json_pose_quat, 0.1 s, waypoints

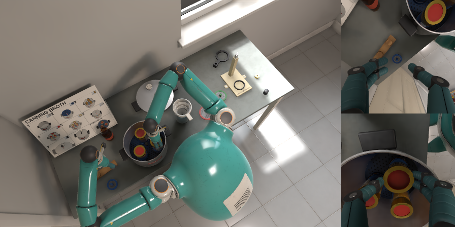R 307 57 120, -1 1 -100, -93 36 1, 57, tips 0 -37 145, 12 37 146, -12 37 146. L 378 327 221, 1 0 -100, -90 -43 -1, 43, tips 0 31 145, 12 -30 146, -12 -30 146. Base. Camera -75 261 1424, 30 -27 -92, -75 -66 -5
{"right": {"position": [0.307, 0.057, 0.120], "rotation": [0.001, -0.566, 0.825, 0.005], "gripper": 0.057, "thumb": [0.000, -0.037, 0.145], "index": [0.012, 0.037, 0.146], "middle": [-0.012, 0.037, 0.146]}, "left": {"position": [0.378, 0.327, 0.221], "rotation": [0.001, -0.847, 0.532, -0.003], "gripper": 0.043, "thumb": [0.000, 0.031, 0.145], "index": [0.012, -0.030, 0.146], "middle": [-0.012, -0.030, 0.146]}, "base": [0.000, 0.000, 0.000]}

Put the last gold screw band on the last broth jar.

{"right": {"position": [0.308, 0.057, 0.112], "rotation": [-0.002, -0.434, 0.901, 0.005], "gripper": 0.042, "thumb": [0.000, -0.012, 0.138], "index": [0.012, 0.016, 0.142], "middle": [-0.012, 0.017, 0.142]}, "left": {"position": [0.379, 0.327, 0.221], "gripper": 0.044}, "base": [0.000, 0.001, 0.000]}
